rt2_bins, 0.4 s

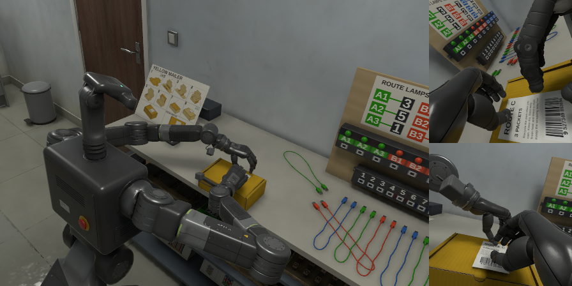R 474 -177 980, 60 46 -66, 78 -14 61, 17, tips 15 31 124, 21 63 125, 4 63 125, -13 64 122, -28 65 109. L 579 -184 947, 18 -34 -92, -42 82 -38, 22, tips 15 -28 124, 21 -65 125, 4 -65 125, -12 -66 122, -28 -67 109. Base. Camera -419 -743 1805, 68 50 -54, 63 -78 7

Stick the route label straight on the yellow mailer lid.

0 129 131 129 117 129 116 209 128 128 128 128 128 128 128 128 128 128 127 128 128 128 128 128 128 128 128 128 128 163 129 127 128 128 128 128 128 128 128 128 128 128 128 128 128 128 128 128
